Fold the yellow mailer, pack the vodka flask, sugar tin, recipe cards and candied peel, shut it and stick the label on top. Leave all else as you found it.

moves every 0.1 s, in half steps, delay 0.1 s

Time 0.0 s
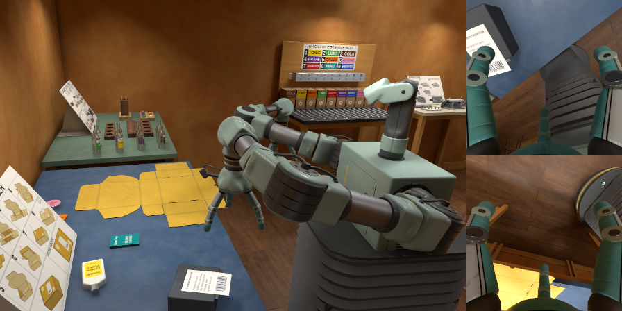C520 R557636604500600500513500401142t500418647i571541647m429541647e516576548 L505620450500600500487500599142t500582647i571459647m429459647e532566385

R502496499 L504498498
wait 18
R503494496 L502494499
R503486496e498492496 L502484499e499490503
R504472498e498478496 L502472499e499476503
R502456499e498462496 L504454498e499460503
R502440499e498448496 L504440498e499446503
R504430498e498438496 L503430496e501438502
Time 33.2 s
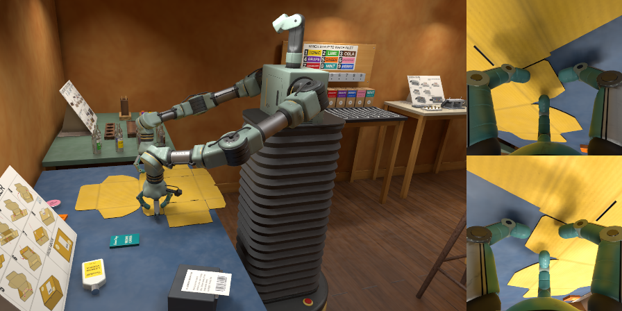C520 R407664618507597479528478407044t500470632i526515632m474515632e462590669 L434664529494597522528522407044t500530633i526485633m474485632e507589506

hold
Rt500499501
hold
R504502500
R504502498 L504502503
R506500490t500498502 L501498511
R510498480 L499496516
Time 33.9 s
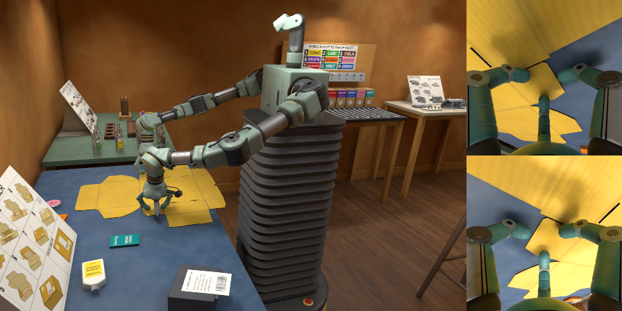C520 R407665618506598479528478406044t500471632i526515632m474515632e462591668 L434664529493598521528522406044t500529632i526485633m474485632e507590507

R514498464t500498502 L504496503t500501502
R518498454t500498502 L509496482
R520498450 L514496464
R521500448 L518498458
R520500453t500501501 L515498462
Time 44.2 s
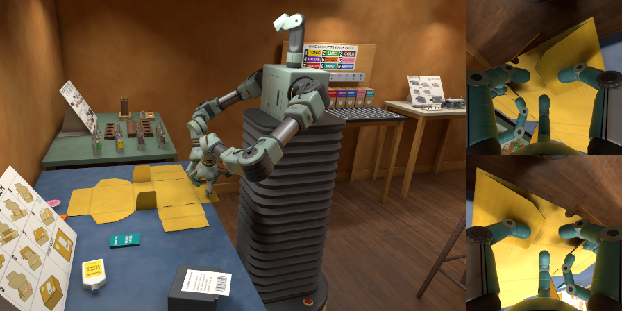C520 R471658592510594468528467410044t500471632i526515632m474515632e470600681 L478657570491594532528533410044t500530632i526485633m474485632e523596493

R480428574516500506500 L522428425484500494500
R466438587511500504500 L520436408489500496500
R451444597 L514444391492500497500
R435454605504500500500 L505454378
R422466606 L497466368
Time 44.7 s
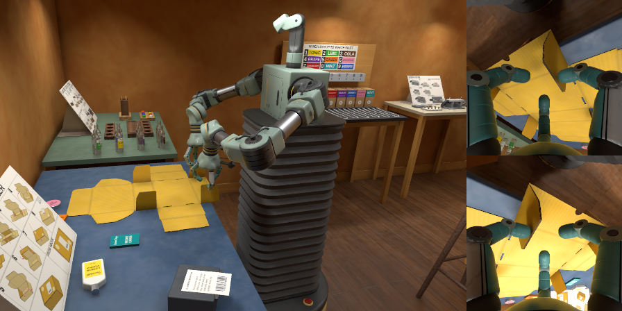C520 R467646604506597477528476407044t500470633i526515632m474515632e466587689 L481646558493597523529524407044t500530633i526485633m474485632e524583484

R413482606 L488484364
R407500602 L481502363
R406520596 L476522367
R404538591 L472538372
R407550587 L471550374
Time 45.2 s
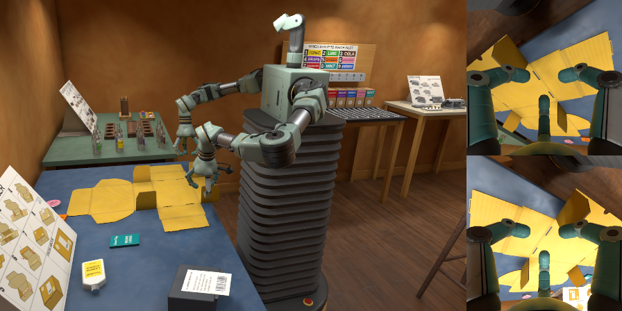C520 R450642625507597479528477407044t500470633i526515632m474515632e471581703 L479642531494597522529523407044t500530633i526485633m474485632e537578474

R407556583 L471558379
R420562569 L473562398
R437566555 L480566421
R462566532 L486564451
R481560516 L495560476
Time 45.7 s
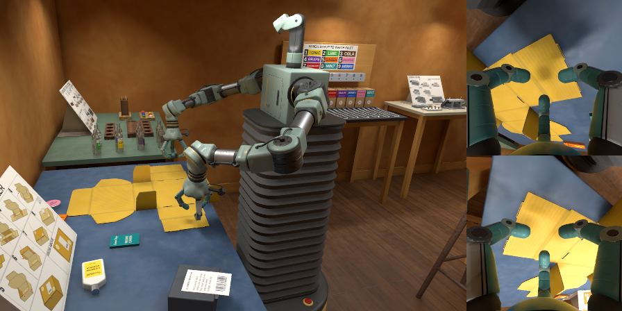C520 R433653639507597478528477407044t500470633i526515632m474515632e474584706 L473653510494597522529523407044t500530633i526485633m474485632e542581473

R495542504 L499542494
L502524499
hold
hold
hold
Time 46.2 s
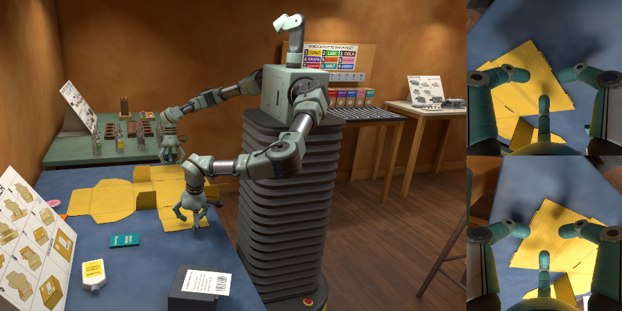C520 R431661641507597479528478407044t500470633i526515632m474515632e474588704 L472661507494597521529522407044t500530633i526485633m474485632e542585475

hold
R471510494504498503500 L479510501497498499500
R446520488506496504500 L461522501493496499500
R446520484 L457522507
R464514482505498502500 L468516511
R488504484 L485504514497498499500
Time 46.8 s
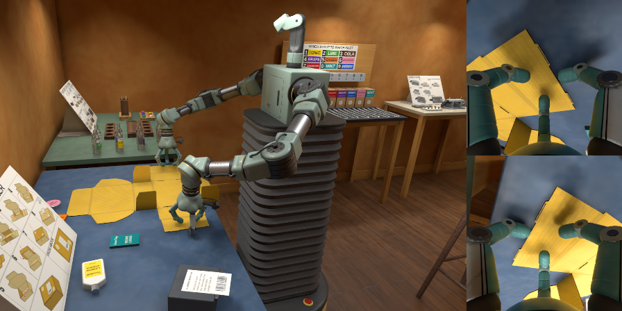C520 R425664640506598481530480407044t500470633i526515632m474515632e472590699 L468664507494598519530520407044t500530633i526485633m474485632e537587478

R502500486 L494498516
R506498490496500500500 L500498513505500502500
R505496493489498496500 L500496509511500504500
R505494496484500494500t500501499 L501494506518500505500
R503492496481500493500t500502499 L502492504519500507500t500497500
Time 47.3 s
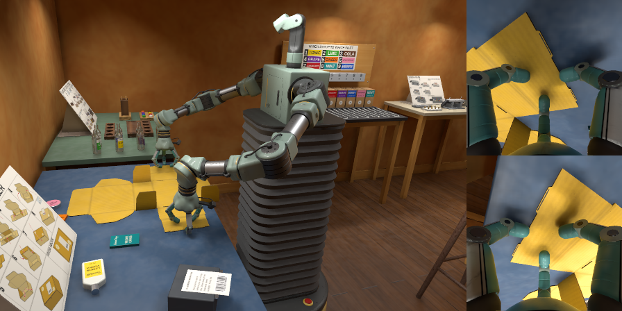C520 R423664638506598481530480407046t500468633i526515632m474515632e470590696 L465664508494598519530520407045t500532633i526485633m474485632e535588479

R503490496480500494500t500503499 L502490504519500507500
R503486496482500495500 L502486504517500507500t500496500
R504482498485500496500t500504499 L500484504513500505500
R503478496489500496500t500505499 L500480504511500504500t500495499
R505474496 L501474506508500503500t500494498
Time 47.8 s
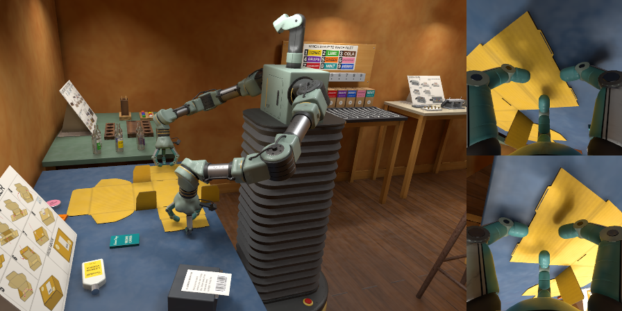C520 R423663638509595471530469410046t500467633i526515632m474515632e472591698 L465663508490595529530531410046t500533634i526485633m474485632e538588478

R506468490t500506498 L500468509t500494498
R508456485t500506498 L499456516t500494498
R509446478t500507497 L496446524t500494498
R513440467 L491440533500500500500
R516440459500500500500t500508497 L489440541497500499500t500493498
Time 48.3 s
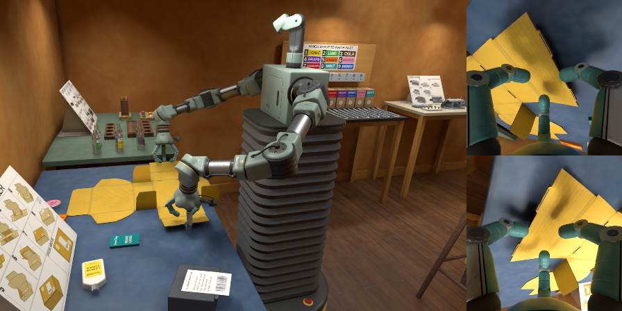C520 R423657637510595469529467410046t500468633i526515632m474515632e472588700 L465657509489594532529533410045t500532633i526485633m474485632e539586476

R517446452505500502500 L488446548495500498500
R518456454508500503500t500506499 L486454549494500496500
R512470470505500502500 L492470530
R503486496500500500500t500503501 L500486504502502499500
R493506532492500497500t500501501 L514508469508502503500t500498500
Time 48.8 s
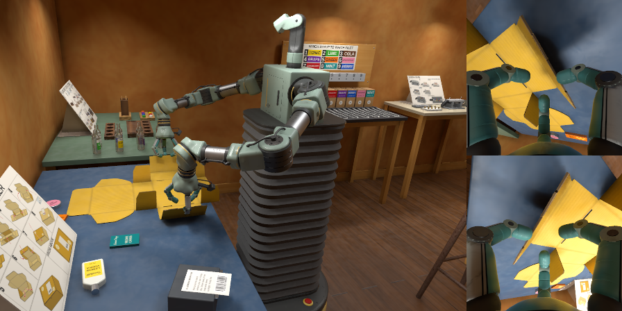C520 R426648630509596472529471409042t500474631i526515632m474515632e469584698 L463648516491595528530530409042t500527631i526485633m474485632e535581477

R484526559487500495500t500500501 L521524443513500505500t500500501
R483548566485500496500t500499501 L526548434513500505500t500501501
R485560561488500497500t500499501 L522560440511500504500t500501501
R490550543t500498501 L516550459506500504500t500502500
R494532525t500497500 L509532478t500503500
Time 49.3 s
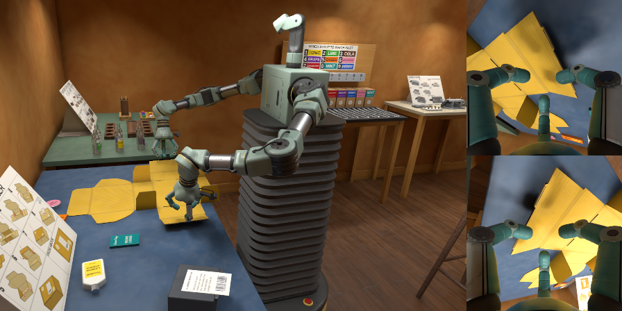C520 R423653638511593466529464411042t500473632i526515632m474515632e472586702 L466653508489593534529536411042t500527632i526485633m474485632e540584475

hold
Rt500498500
hold
hold
R505518491 L500518513
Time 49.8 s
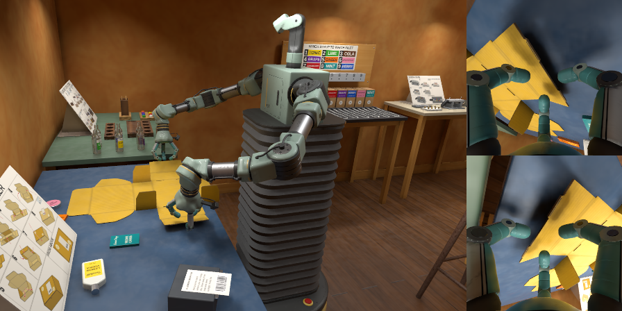C520 R422657641511593465529463412044t500470633i526515632m474515632e473588702 L466657505488593536529537412044t500530632i526485633m474485632e542586475

R507536481 L494536525
R511538468 L490538538
R514524460 L488524544
R515504462507500501500 L487504542492500497500
R517486461513500505500 L490486540485500496500
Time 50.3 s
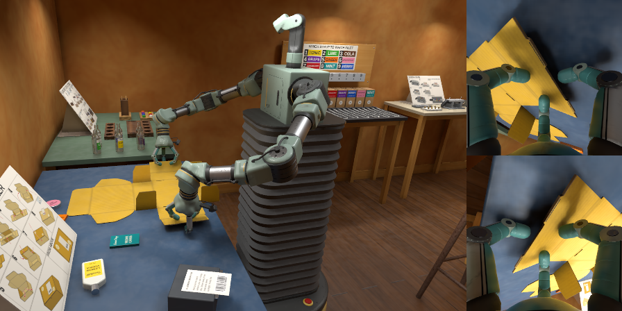C520 R423662638511593465529463412044t500470633i526515632m474515632e473591699 L465662509488593536529537412044t500530632i526485633m474485632e540589478

R518458458521500507500 L490458543479500493500
R520434448524500508500 L485432552477500493500
R522418439 L481418562482500495500
R524416431 L480416569
R527416427 L478416575
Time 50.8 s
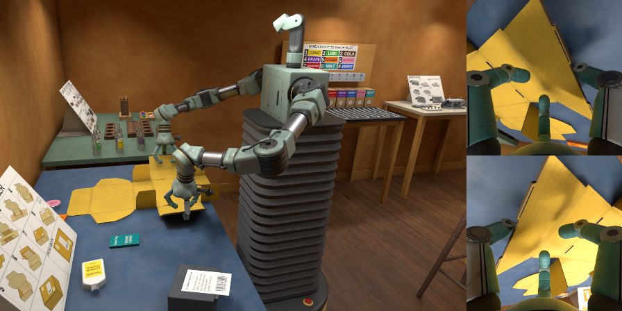C520 R426654628507597476530475408045t500469633i526515632m474515632e469587696 L462654519492597524530525408044t500530632i526485633m474485632e533585479

R529414422 L476416580
R532416414t500502499 L474416588t500499500
R535420406 L473420595
R536430400t500503499 L471430601t500498500
R537444398 L469442602
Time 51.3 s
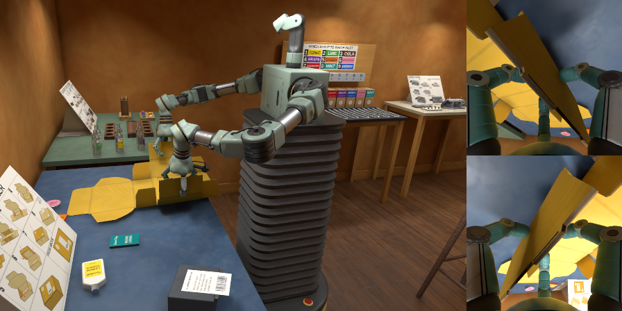C520 R431639613507597477530476408045t500469633i526515632m474515632e463580689 L457639534492597523530524408045t500531633i526485633m474485632e523578483

R537458398 L468458604t500497499
R536474399t500502499 L470472603
R534490404t500502499 L471488596
R528498420 L476498580
R511494477 L493496523
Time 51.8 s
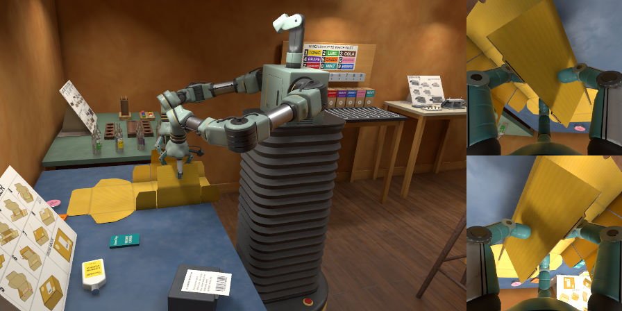C520 R437633594507597477530476408044t500471632i526515632m474515632e458577675 L451633553492597523530524408044t500529632i526485633m474485632e511574493

R490484540 L515486462500500500500
R473474595 L535476406
R462472625 L545472376
R460474634 L549474366t500501500
R459476635t500500501 L547476367
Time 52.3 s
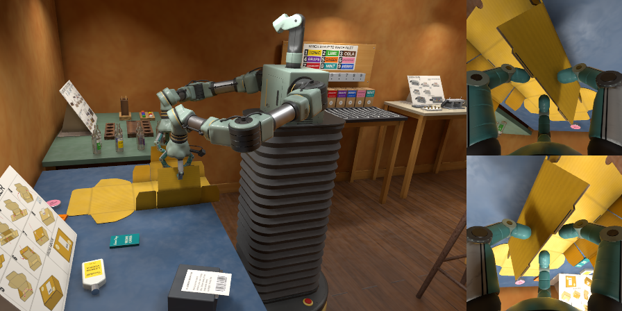C520 R434630603507597477530476408043t500471632i526515632m474515632e459575680 L454630543492597523530524408043t500529632i526485633m474485632e514572490

R461474623505500502500t500499500 L542476380496500497500
R467470602508500503500 L536472399492500497500
R482458560513500505500t500499500 L522462440487500495500
R499452516516500506500 L505454482484500494500t500495500i496502500m503502500
R517462467518500505500 L474462510483500497500m504503500
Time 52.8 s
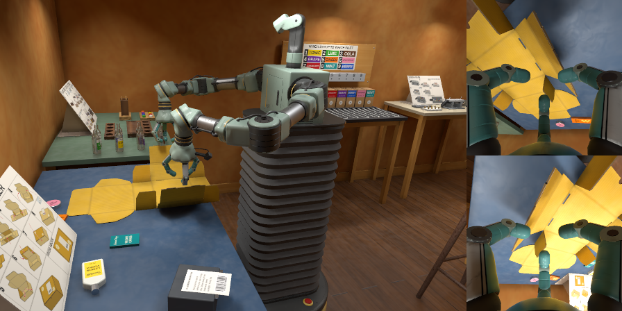C520 R428625623506598480530479407044t500470632i526515632m474515632e463571694 L460625524493598519530520407044t500530632i526485633m474485632e526568478

R530476432516500506500 L442478523485500501500t500499500i499500500m500501500
R539492406516500506500e466494406 L412496525486500502500t500496498i493504496m506504497
R548502388516500506500e465494390 L393508527485498505500t500499500i499501500m502501500
R554506376518500505500e467496372 L383516530483498506500t500496498i493504497m507504497
R557512373518500505500 L381526530481498507500t500501502i502499502m499499502
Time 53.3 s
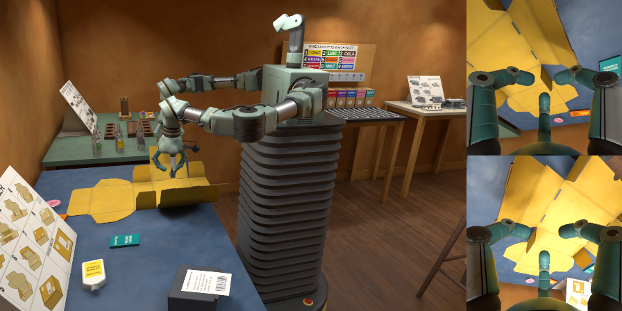C520 R433622610503600491531491405044t500470632i526515632m474515632e458566683 L447623527494599510531511406032t500524631i520488631m479488631e515564486

R557526379516500506500 L391546532483500506500t500501501
R557548388512500506500 L406566532487500504500
R555572407 L427582528487500502500
R550588425 L445584524
R542588444 L463570520491500500500
